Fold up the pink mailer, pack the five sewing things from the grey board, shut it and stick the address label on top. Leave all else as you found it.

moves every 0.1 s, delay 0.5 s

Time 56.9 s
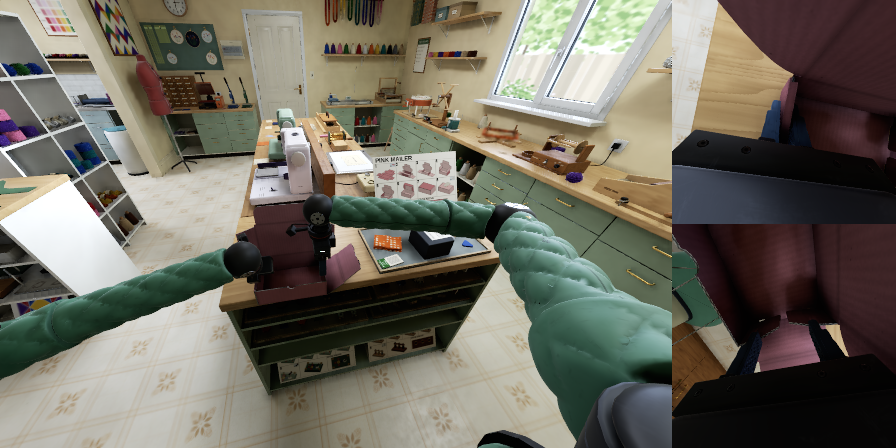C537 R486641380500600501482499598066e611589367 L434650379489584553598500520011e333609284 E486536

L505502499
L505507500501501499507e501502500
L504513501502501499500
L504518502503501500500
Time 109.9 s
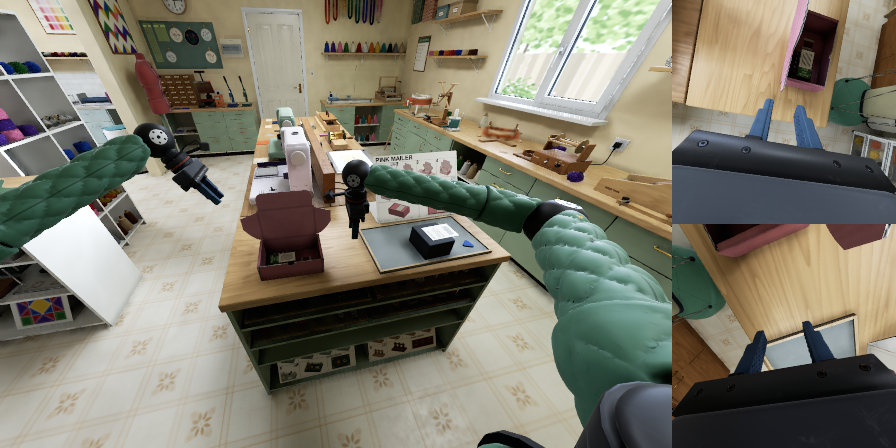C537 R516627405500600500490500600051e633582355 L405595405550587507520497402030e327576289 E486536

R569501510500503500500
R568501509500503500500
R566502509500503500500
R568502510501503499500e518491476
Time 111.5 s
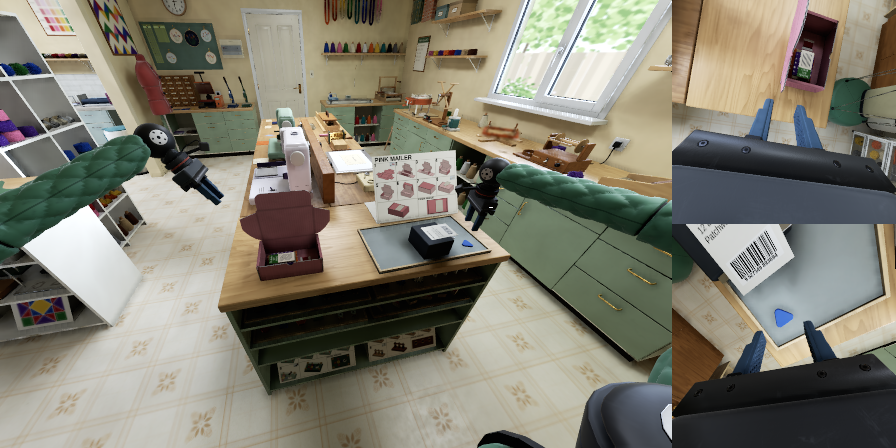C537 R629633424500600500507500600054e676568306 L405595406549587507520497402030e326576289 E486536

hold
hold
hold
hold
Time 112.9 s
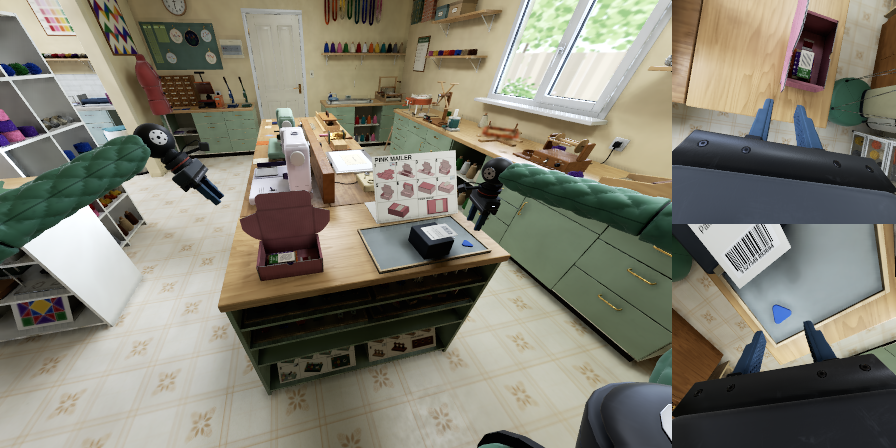C537 R629632424500600500507500600054e677568306 L405595406549587507520497402030e326576289 E486536

R500519499
R499509498
R499502498
hold
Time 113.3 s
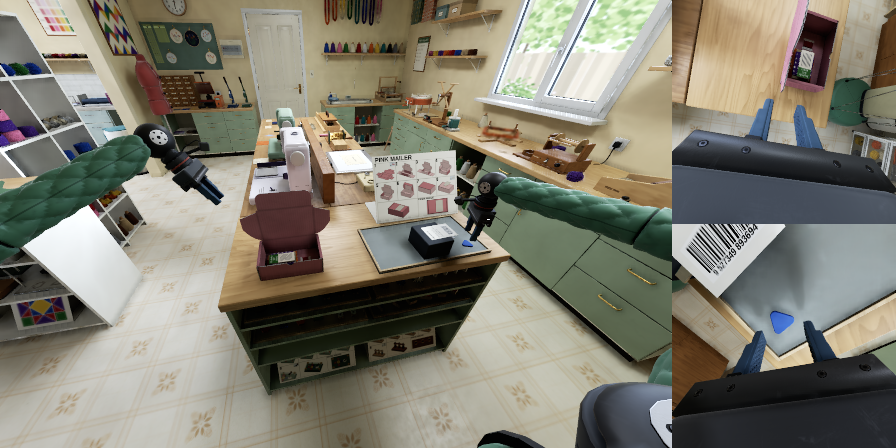C537 R630647424500600500516500599054e676570306 L405595406549587507520497402030e326576290 E486536

hold
R500498499500500500479
hold
hold
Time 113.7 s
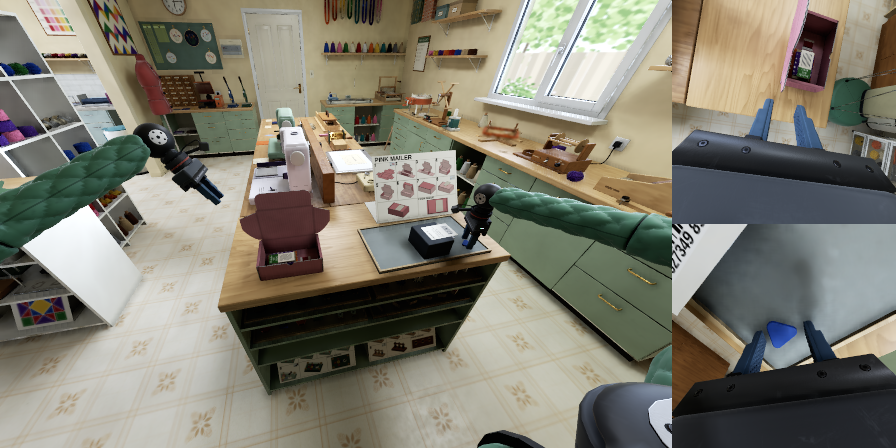C537 R630655423500600500518500598054e676571307 L405595406549587507520497402030e326576289 E486536

hold
R499494499
R499474499500500500495
R499453499
R499445498
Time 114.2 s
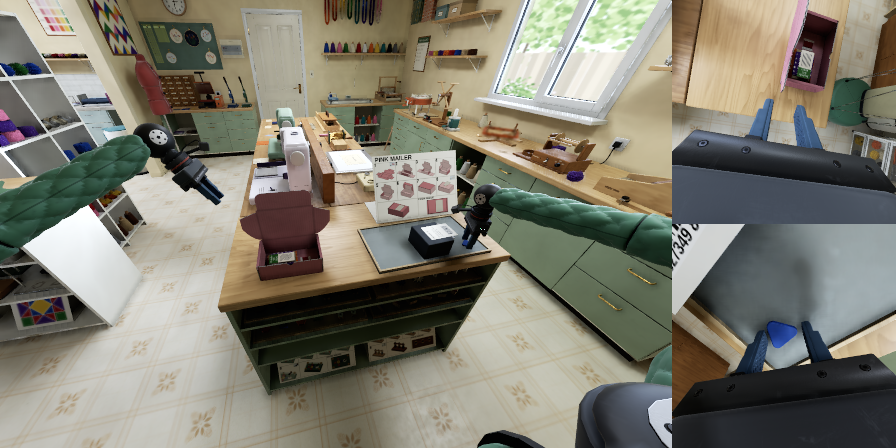C537 R631656423500600500518500598038e676572307 L405595406549587507520497402030e326576289 E486536

R497452498
R493465498
R487479497
R476487496
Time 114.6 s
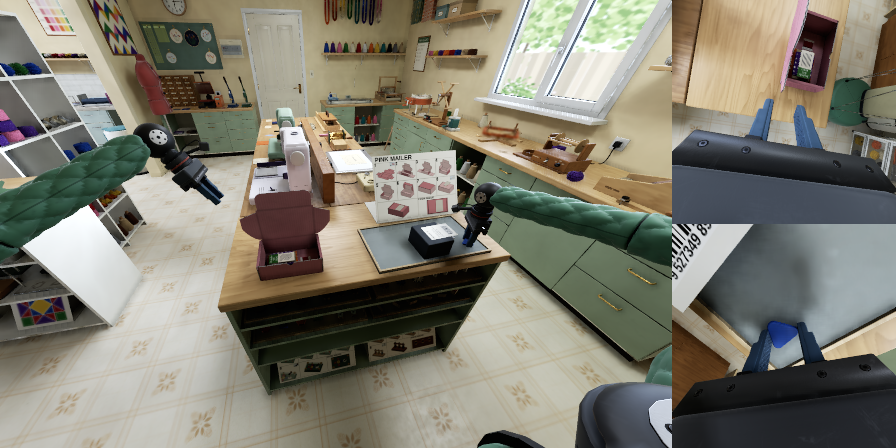C537 R630649423500600500518500598037e676569306 L405595406549587507520496402030e326576289 E486536

R470490495
R477494496
hold
R499498498
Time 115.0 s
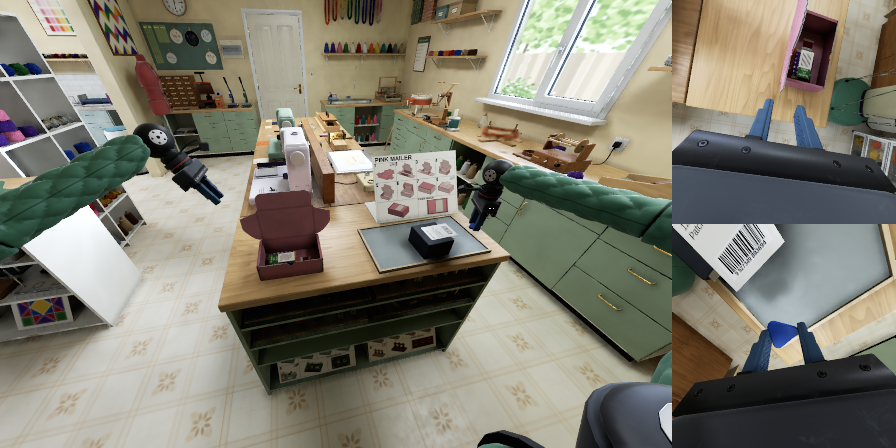C537 R629633423500600500518500598037e677567305 L405595406549587507520497402030e326576290 E486536

hold
hold
hold
R472497495501498499500e492502515
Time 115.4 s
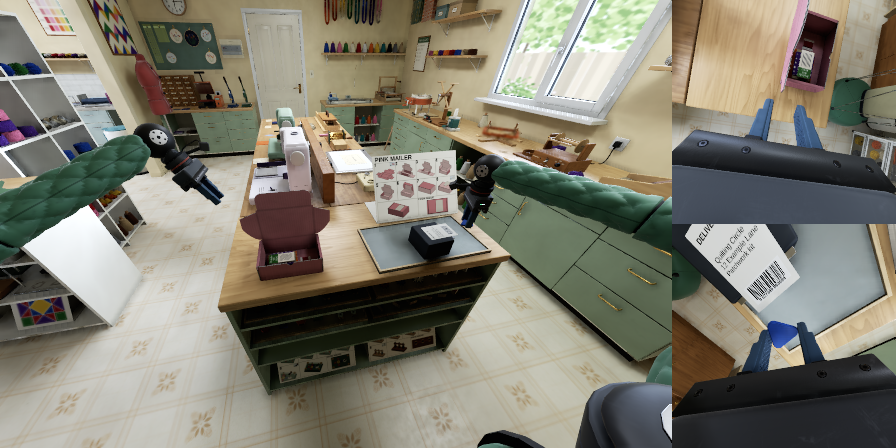C537 R620629422500600500517500598037e676568307 L405595406549587507520496402030e326576289 E486536

R446497491501496499500
R433496490500495500500
R433497490499495501500
R435497490500495500500
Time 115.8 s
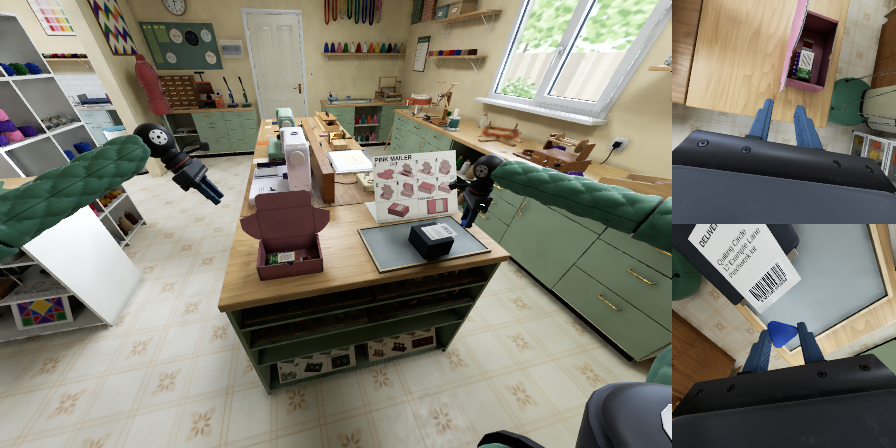C537 R620629422500600500517500598037e676568307 L405595406549587507520497402030e326576289 E486536

R436497489500495500500
R437497489500495500500e474510535
R434497489500495500500e471510537
R435496489500496500500e468511538
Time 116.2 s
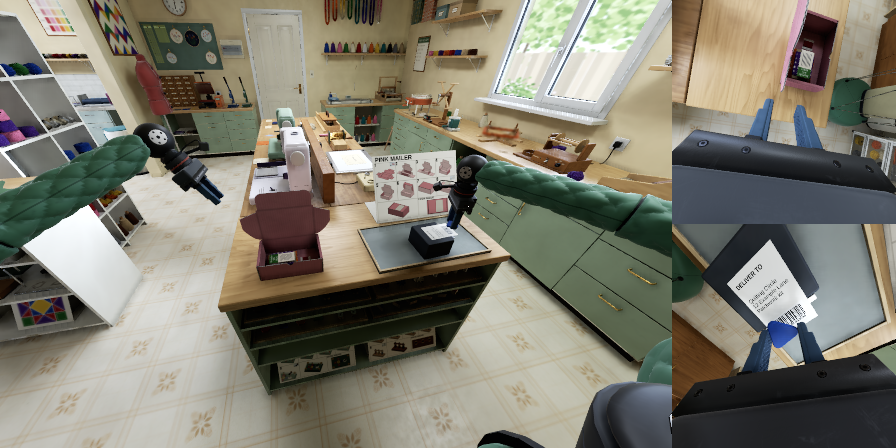C537 R598629419500600500512500599037e671570316 L405595406549587507520496402030e326576290 E486536

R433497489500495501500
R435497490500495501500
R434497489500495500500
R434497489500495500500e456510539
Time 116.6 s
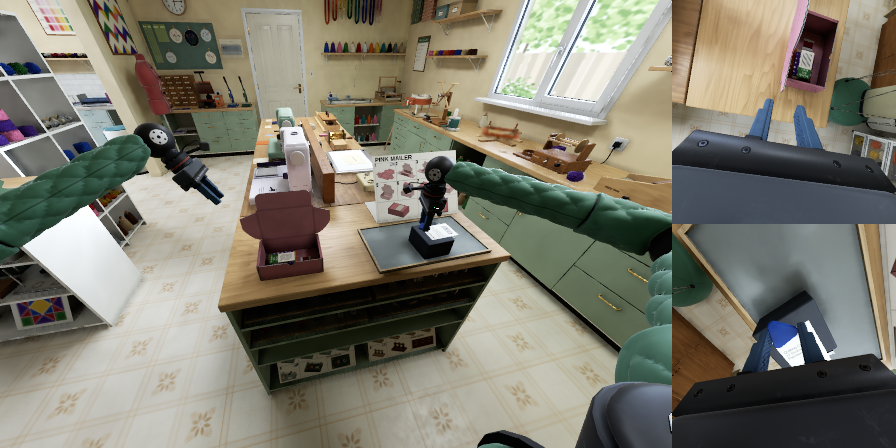C537 R575628415500600500506500600037e665573325 L405595406549587507520496402030e326576289 E486536

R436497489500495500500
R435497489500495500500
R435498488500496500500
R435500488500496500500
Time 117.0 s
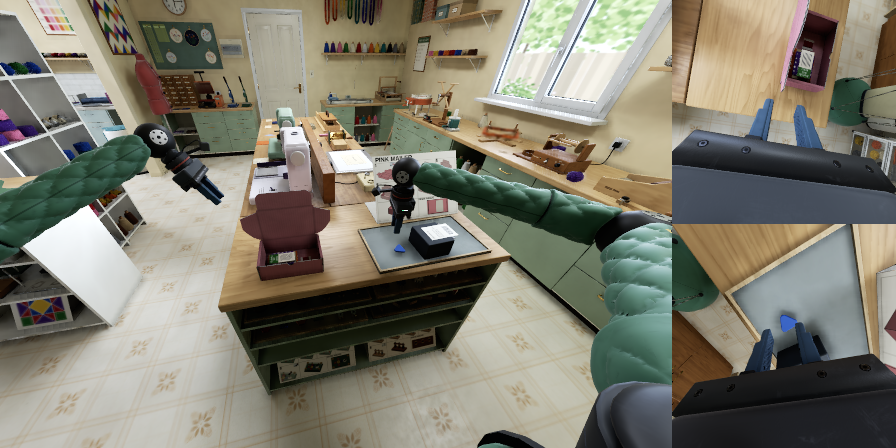C537 R548628411500600500499500600032e652578339 L405595406549587507520496402030e327576289 E486536

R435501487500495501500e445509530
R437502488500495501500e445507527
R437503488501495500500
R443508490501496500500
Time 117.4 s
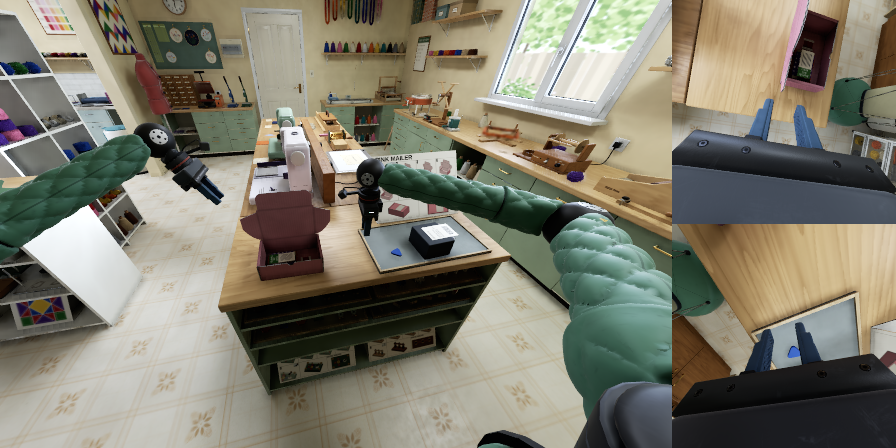C537 R520627406501600500491500600032e635581353 L405595406549587507520496402030e327576289 E486536

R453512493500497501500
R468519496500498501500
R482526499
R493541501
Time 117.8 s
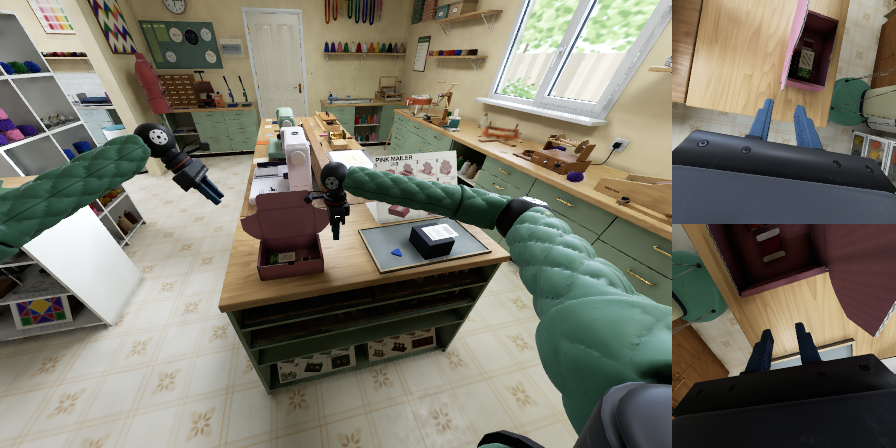C537 R490629401500600500484500599032e608585368 L405595405549587507520497402030e327576289 E486536

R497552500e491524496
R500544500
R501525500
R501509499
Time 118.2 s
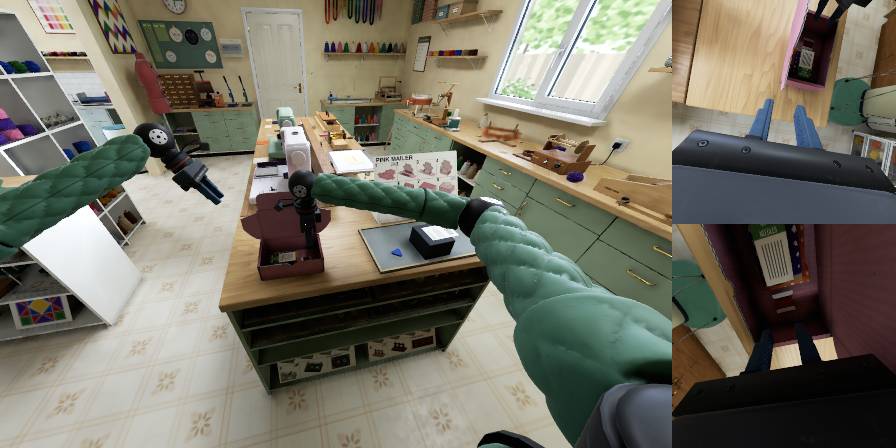C537 R473634398501600500480500598032e596589371 L406595405550587507520496402030e328576289 E486536

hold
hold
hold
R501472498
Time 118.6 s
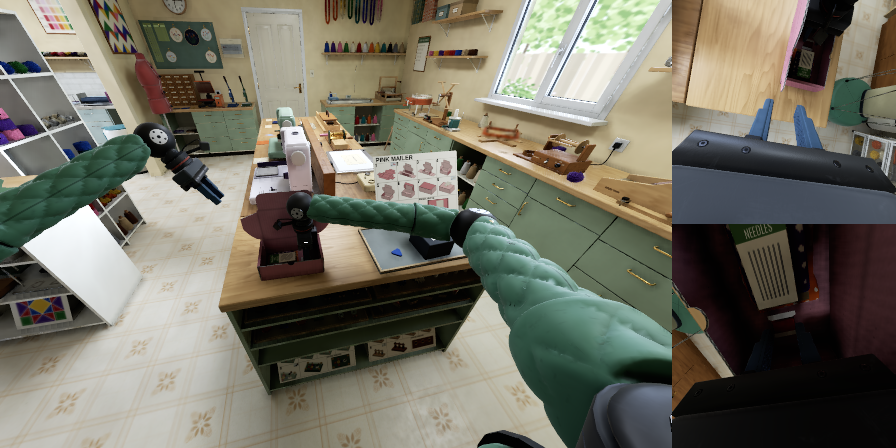C537 R470653399501600500480500598032e593597370 L406595405550587507520497402030e327576289 E486536

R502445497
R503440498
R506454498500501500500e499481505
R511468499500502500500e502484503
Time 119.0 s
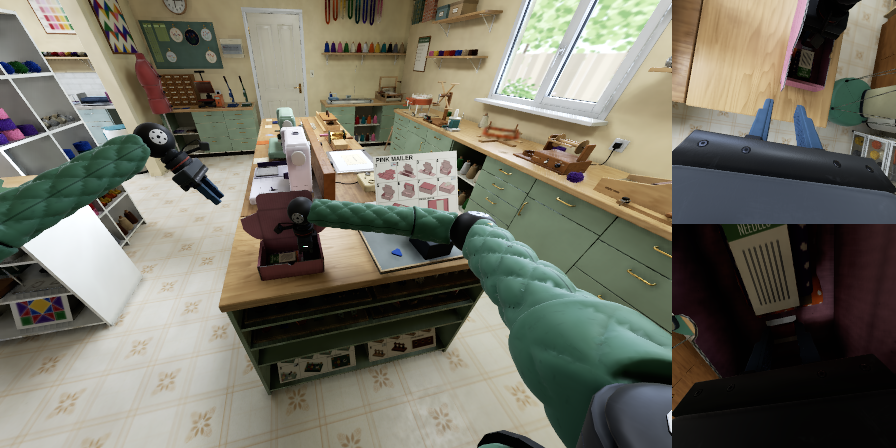C537 R470655399500600500480500598032e594598370 L405595405550587507520497402030e327576289 E486536

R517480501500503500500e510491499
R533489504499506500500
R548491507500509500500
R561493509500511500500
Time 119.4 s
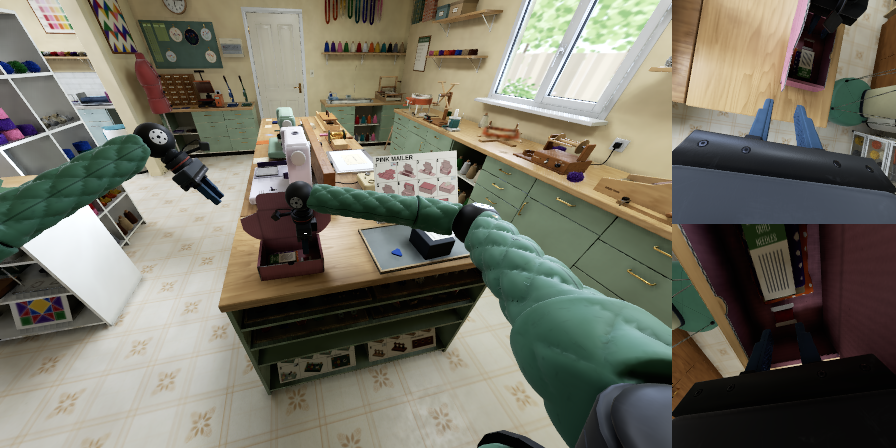C537 R471639398500600501480499598032e594592371 L406595405550587507520497402030e327576289 E486536

R565495509500511500500
R569497510500512500500e550495475
R567499509500512500500e547493474
R568501509500512500500
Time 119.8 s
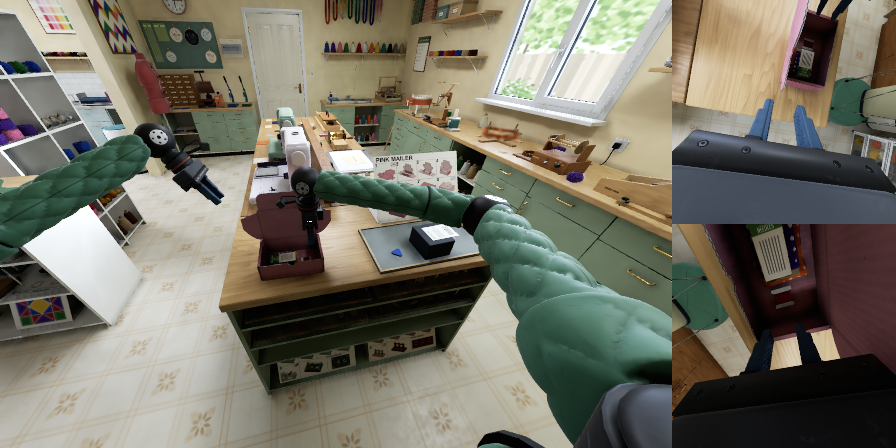C537 R479630399500600500485500599032e602587370 L406595405550587507520497402030e328576289 E486536

R568504509500512500509
R567506509500512500500
R566507508500512499521
R566507508500512499500e532493471
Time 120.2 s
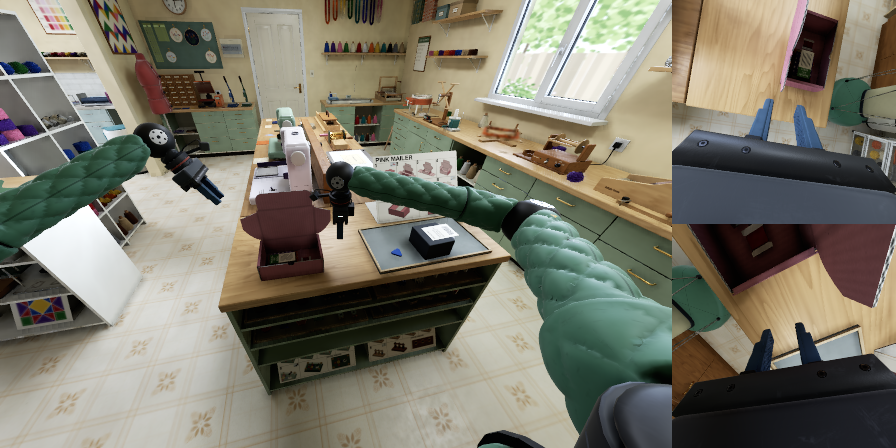C537 R504628404500600501502499600032e623584360 L405595405550587507520497402030e327576289 E486536

R561507507500511500500e528492473
R539503504500507500500
R513500500500503500500
hold
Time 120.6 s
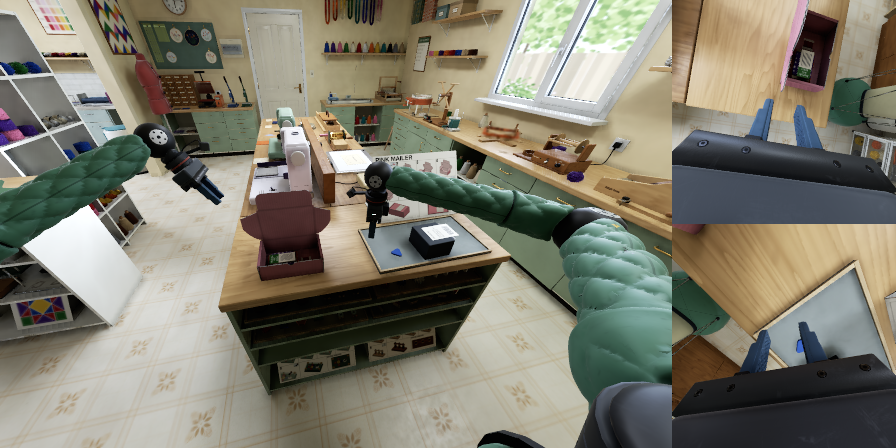C537 R533630408500600501519499598041e644582346 L405595406549587507520497402030e327576289 E486536

hold
R499516497500504499500
R500534496500508500500
R500544496500508500500
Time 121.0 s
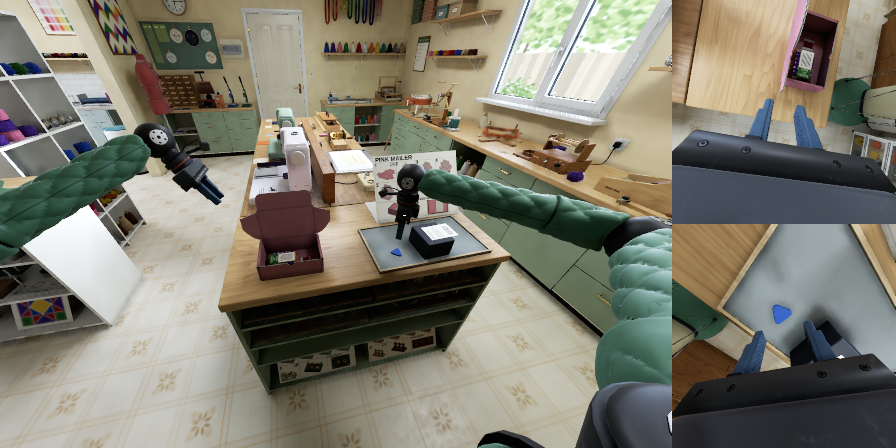C537 R557633412500600500534500594054e657578333 L405595406549587507520497402030e326576289 E486536

R500540498500505500500
R499531498
R499521498
R499510498
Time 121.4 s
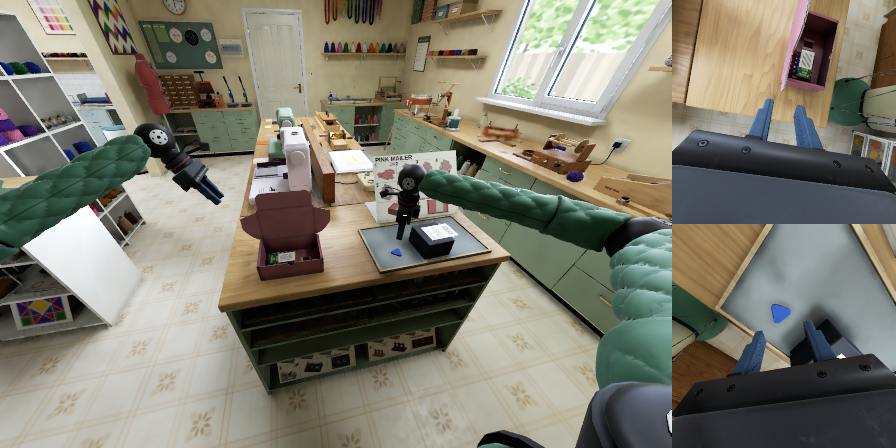C537 R557635411500600500536500593054e658579333 L405595406550587507520496402030e327576289 E486536

R499502499
R499499499
R499499499500500500479
hold
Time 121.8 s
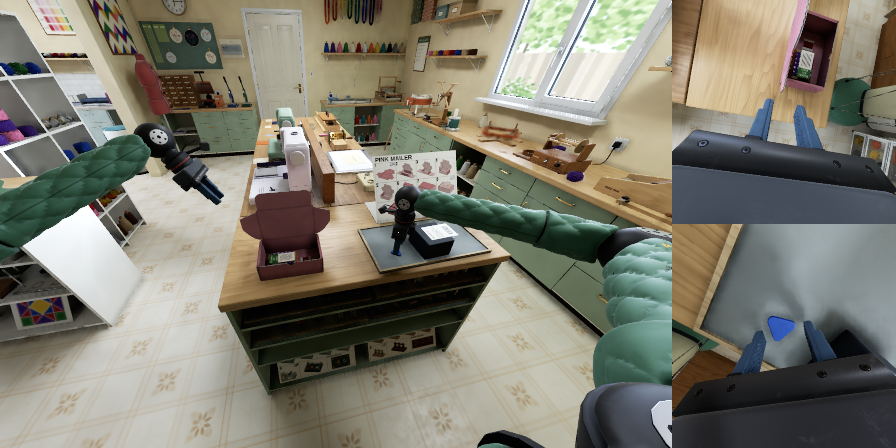C537 R557652411500600500544500590054e656585333 L405595406549587507520497402030e326576289 E486536

hold
hold
hold
hold
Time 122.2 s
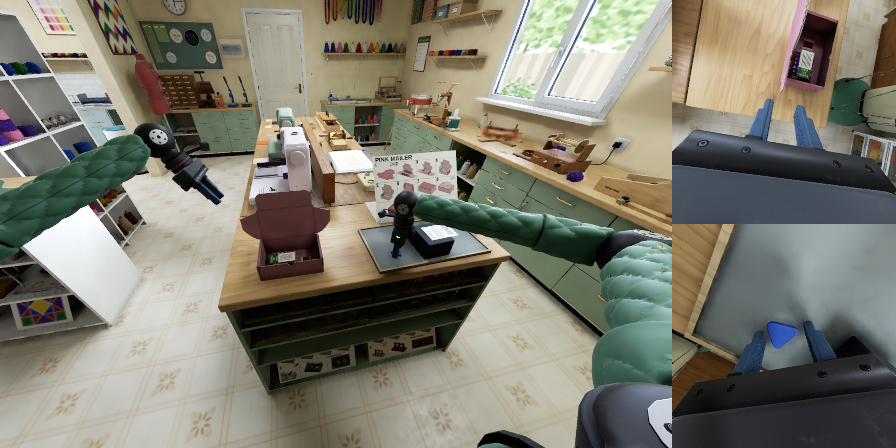C537 R557656410500600500544500590054e656586333 L405595406549587507520497402030e327576289 E486536

R499494499501500500495
R499474499e498491505
R499453499
R498445499
R497451498
R493465498
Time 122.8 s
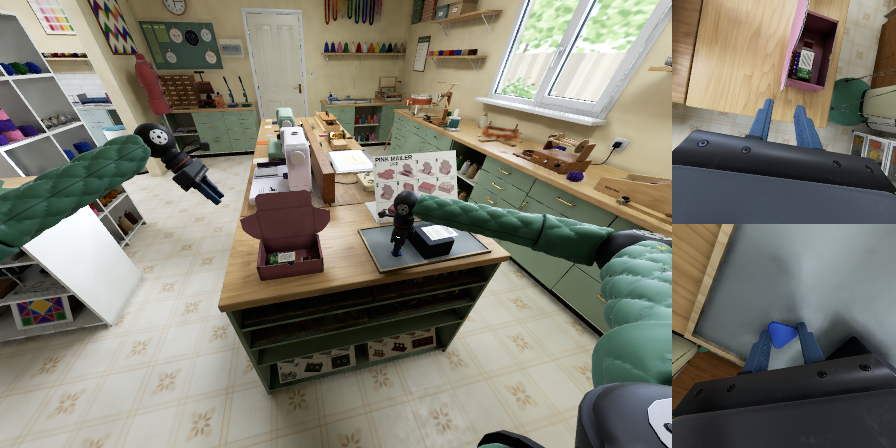C537 R557656410500600500544500590037e656586333 L405595406549587507520497402030e327576289 E486536

R488479498
R477487496
R470491496
R477494496
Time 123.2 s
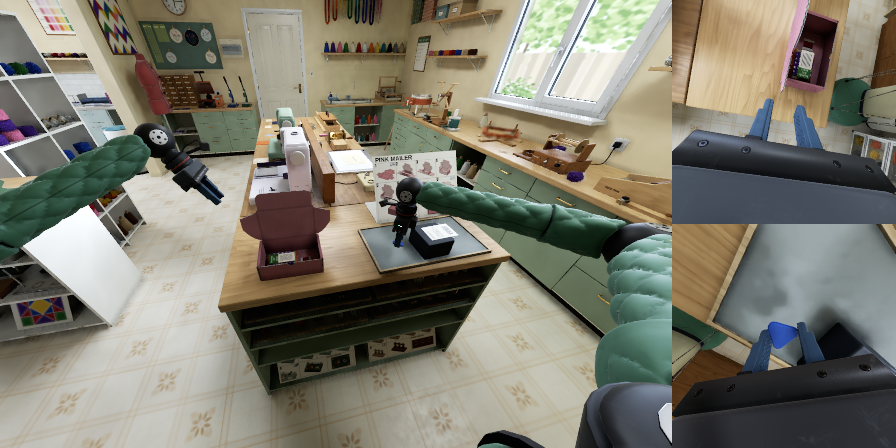C537 R556638410500600501544499590037e657580333 L405595406549587507520497402030e326576289 E486536

R490497498
R499498498
hold
hold
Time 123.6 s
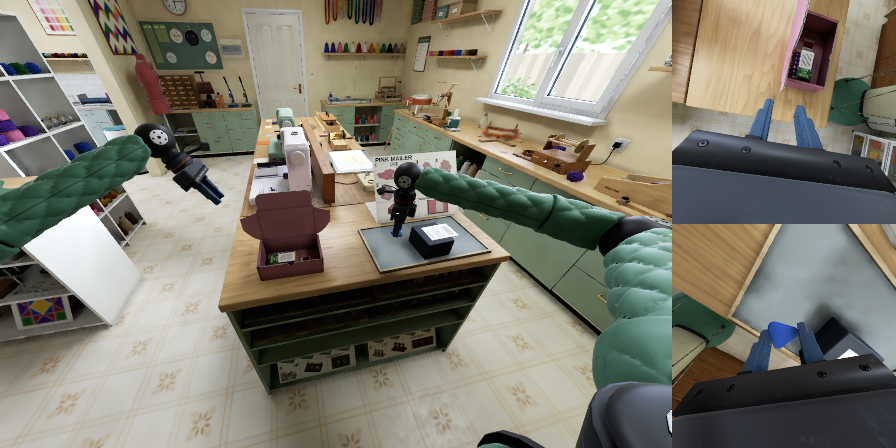C537 R551630410500600500544500590037e655579336 L405595406549587507520496402030e326576289 E486536

hold
hold
R500499500
R500499499
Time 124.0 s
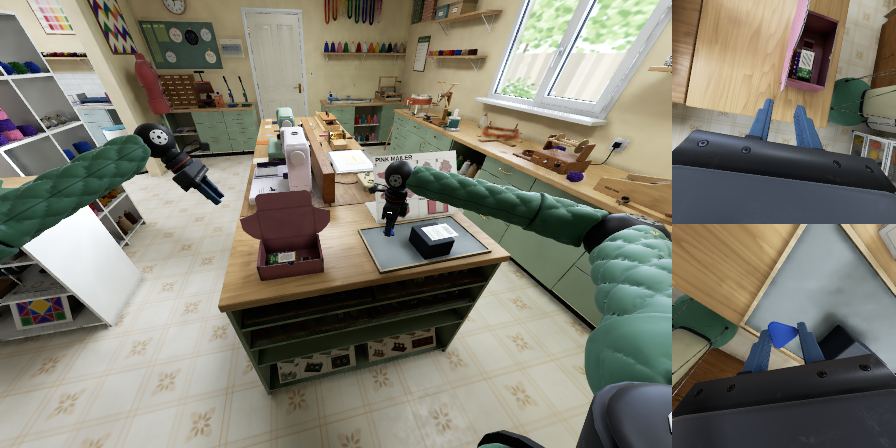C537 R546629409500600500544499590037e652580339 L405595406549587507520496402030e327576289 E486536

hold
hold
hold
R474496496500494500500e480502519
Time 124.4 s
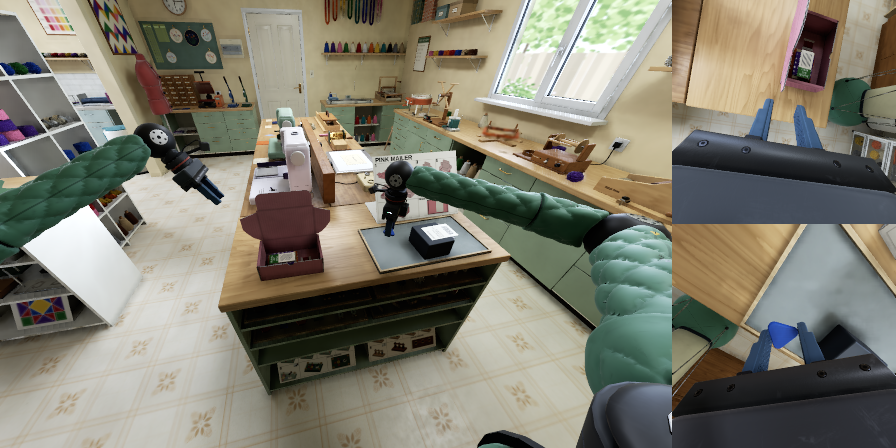C537 R546629409500600500544500590037e652580339 L405595406549587507520497402030e327576289 E486536

R449494494500487500500
R435494492500483499500
R437495492500484500500
R438496490500484500500
R440497489500484500500e450507532
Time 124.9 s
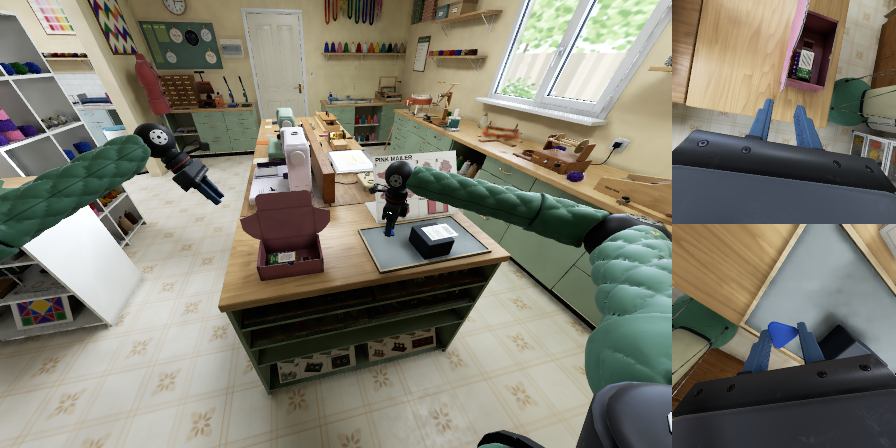C537 R546630409500600500544499590037e652580339 L405595406549587507520497402030e327576289 E486536

R438498488500483500500e447507531
R440499489500484501500e446506528
R439503488500484501500e444507526
R441505490500485500500
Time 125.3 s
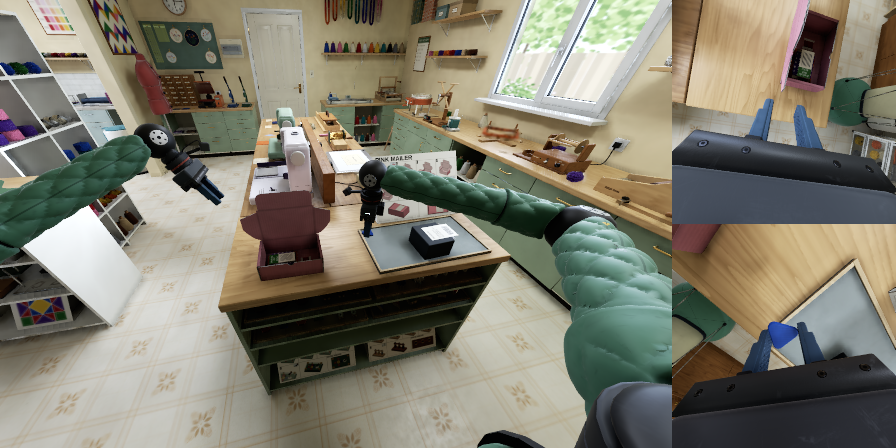C537 R523628406501600500524500597037e636583352 L405595406550587507520496402030e327576289 E486536

R449508492500488500500
R459511494501491501500
R474519497501495501500
R485528499
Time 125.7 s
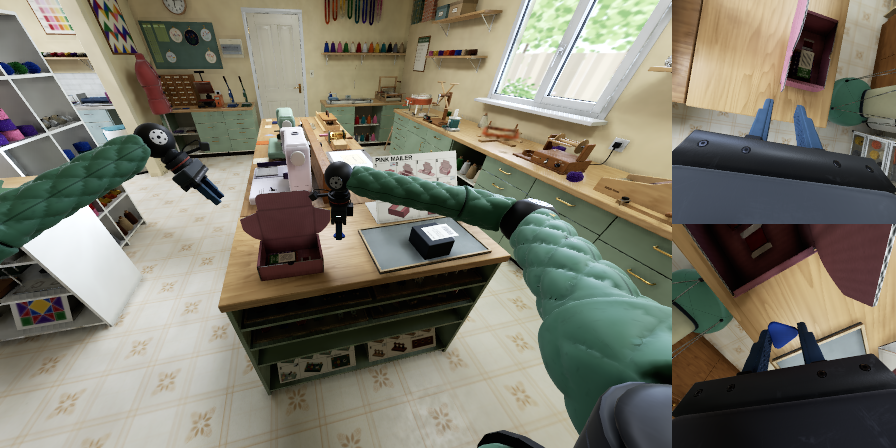C537 R497628402501600500500500600037e617585364 L405595406549587507520497402030e327576289 E486536

R493542500
R497551500
R500541500e494519496
R501524500
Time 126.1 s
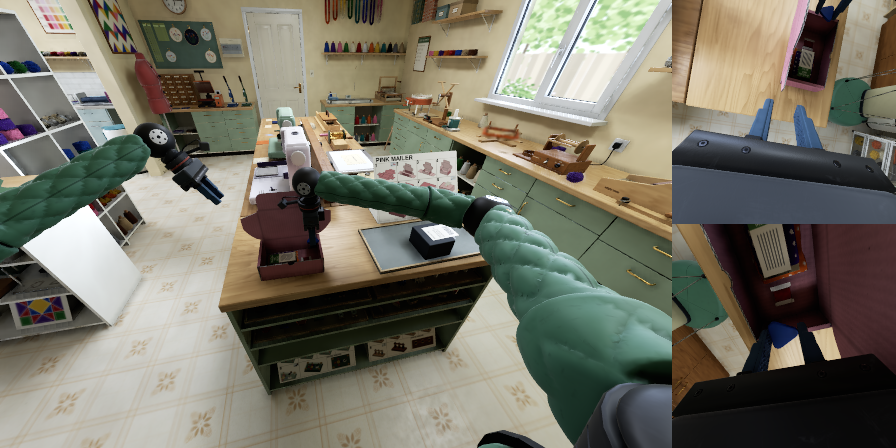C537 R476632399501600500482500598037e599588371 L406595405550587507520496402030e328576289 E486536

R501509500
hold
hold
hold
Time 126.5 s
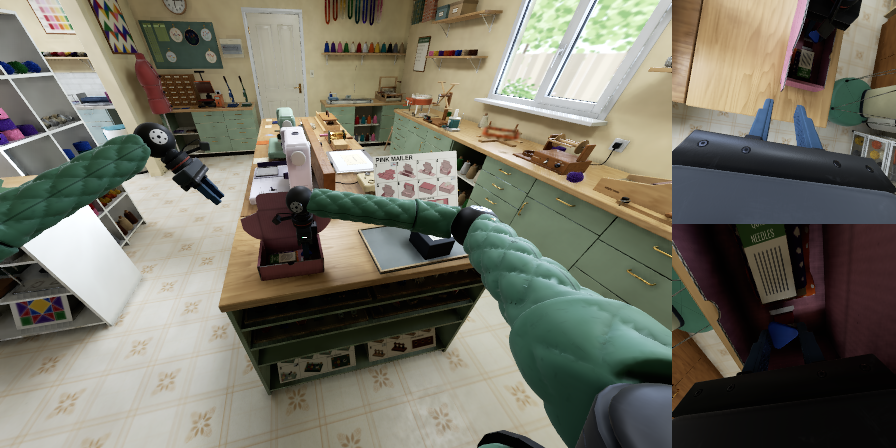C537 R471651399501600500481500598037e594597370 L406595405550587507520497402030e327576289 E486536

R501499499500500500514
R501499499500500500507
hold
hold
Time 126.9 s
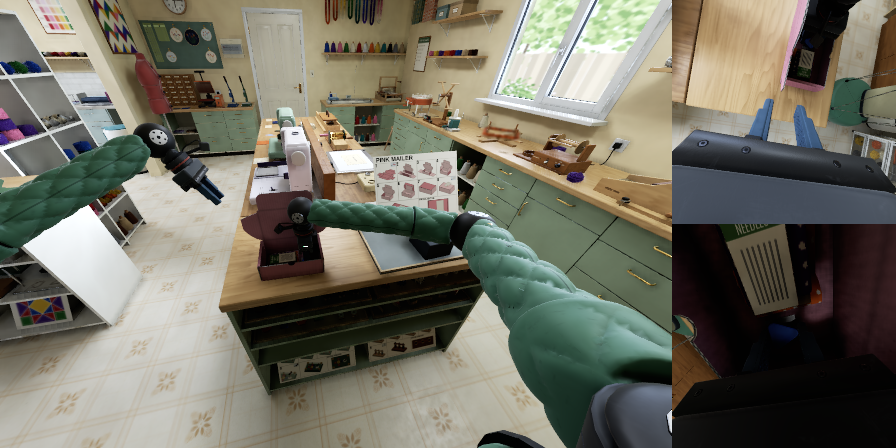C537 R471655399500600500481500598037e594598369 L406595405550587507520497402030e327576289 E486536

R501494499
R502473498
R502450497
R503438497499502501500
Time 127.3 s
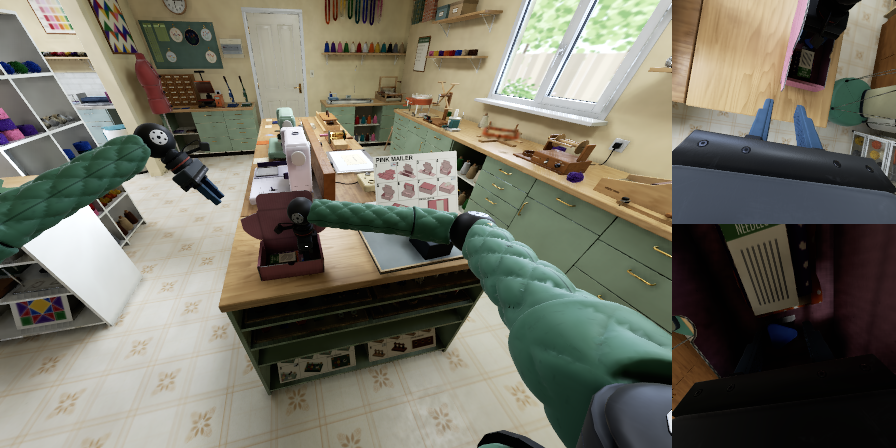C537 R471656399501600500481500598045e594598369 L406595405550587507520496402030e327576289 E486536

R507440497498506503500e503477505
R517446499495516507500
R527451502493526511500
R534460505491532514500
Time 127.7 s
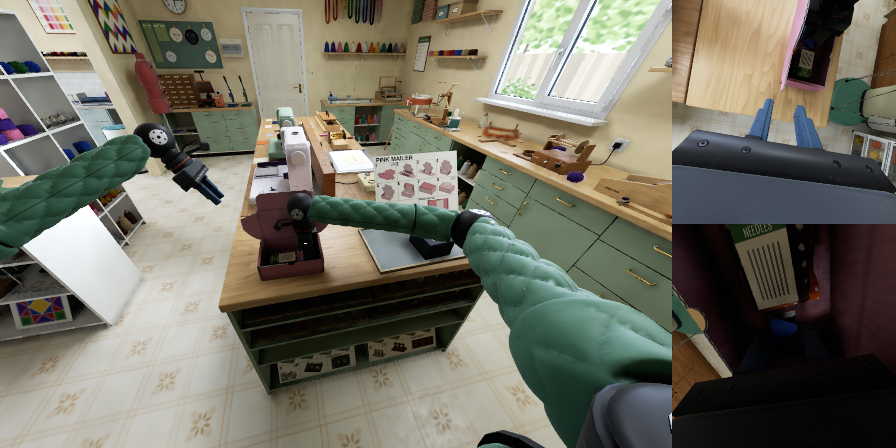C537 R471649399500600500481500598044e594597370 L406595405550587507520496402030e327576289 E486536

R535464507490532515500
R533468512492524516500
R531471519496514516500 L501500499
R526479529501497515500 L505507500
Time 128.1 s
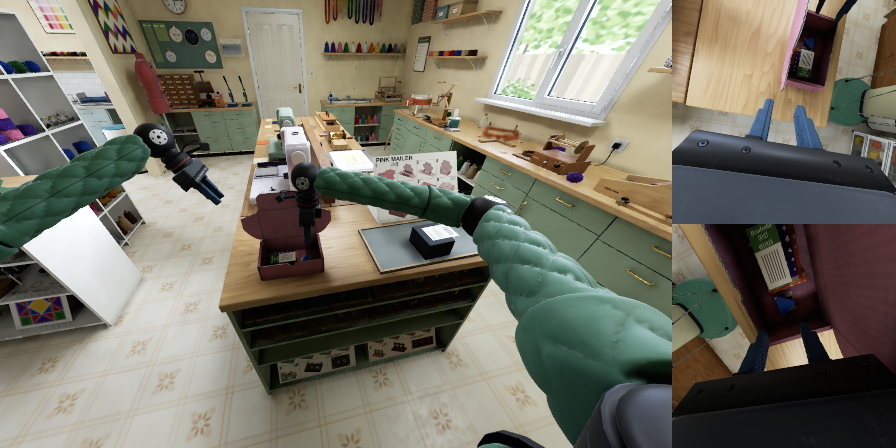C537 R475625398493600496496503600044e599587371 L406595405550587507520497402030e328576289 E486536

R518487535507482513500e509503494 L509515501
R511494536510474511500 L512520502e508510509
R506498531511473508486 L512520502e507508508
R500503524510476507500 L512519501
